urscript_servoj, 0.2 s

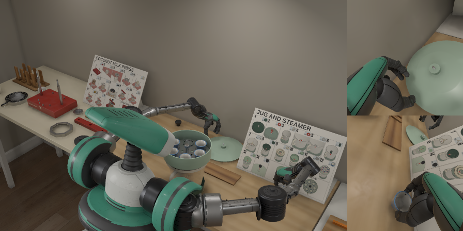R joints 102 52 -102 55 133 -68 -77, 621 -350 32, 0 0 -100, 37 93 -1, 25, tips 15 18 125, 15 73 125, 6 44 66, -10 41 58, -21 40 53. L joints 106 15 -104 44 94 -48 13, 756 96 73, -1 0 -100, -95 31 1, 43, tips 15 -18 124, 24 -75 126, 6 -76 125, -10 -40 66, -22 -39 60. Torso joints 177. Base. Camera -666 -752 1234, 67 51 -54, 60 -80 -2
servoj([1.7790, 0.9082, -1.7811, 0.9524, 2.3257, -1.1915, -1.3415]) # right
rq_move(188) # right
set_thumb([0.015, 0.018, 0.125]) # right
set_index([0.015, 0.073, 0.125]) # right
set_middle([0.006, 0.044, 0.066]) # right
set_ring([-0.010, 0.041, 0.058]) # right
set_little([-0.021, 0.040, 0.053]) # right
servoj([1.8430, 0.2626, -1.8082, 0.7655, 1.6360, -0.8317, 0.2331]) # left
rq_move(140) # left
set_thumb([0.015, -0.018, 0.124]) # left
set_index([0.024, -0.075, 0.126]) # left
set_middle([0.006, -0.076, 0.125]) # left
set_ring([-0.010, -0.040, 0.066]) # left
set_little([-0.022, -0.039, 0.060]) # left
set_torso([0.177])
set_base([0.000, 0.000, 0.0000])

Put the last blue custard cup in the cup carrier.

servoj([1.8320, 0.9399, -1.7737, 1.0397, 2.2907, -1.1983, -1.2630]) # right
rq_move(226) # right
set_thumb([0.016, 0.032, 0.122]) # right
set_index([0.016, 0.060, 0.122]) # right
set_middle([0.006, 0.044, 0.064]) # right
set_ring([-0.010, 0.041, 0.057]) # right
set_little([-0.021, 0.041, 0.052]) # right
servoj([1.8437, 0.2646, -1.8086, 0.7688, 1.6353, -0.8312, 0.2347]) # left
set_index([0.024, -0.076, 0.126]) # left
set_ring([-0.010, -0.040, 0.065]) # left
set_little([-0.021, -0.039, 0.060]) # left
set_base([0.000, 0.000, -0.0001])
